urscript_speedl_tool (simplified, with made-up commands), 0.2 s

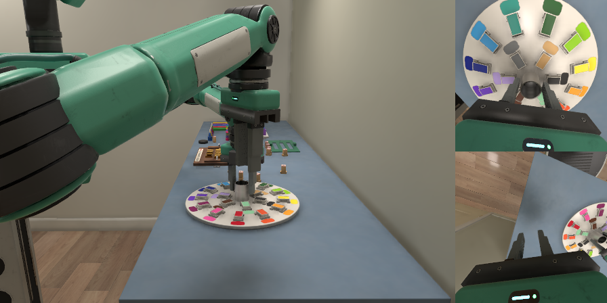R 32 162 551, -1 100 0, -47 0 88, 29. L 36 337 889, 0 100 0, 85 0 -52, 48. Base. Camera 387, 0 25 97, 100 1 0

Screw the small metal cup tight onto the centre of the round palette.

right: speedl(in_tool([0.000, 0.000, 0.000, 0.00, 0.00, 0.00]), a=5)
right: rq_move(187)
left: speedl(in_tool([-0.002, -0.003, -0.003, 0.02, 0.01, -2.08]), a=5)
left: rq_move(143)
set_base([0.000, 0.000, 0.00])
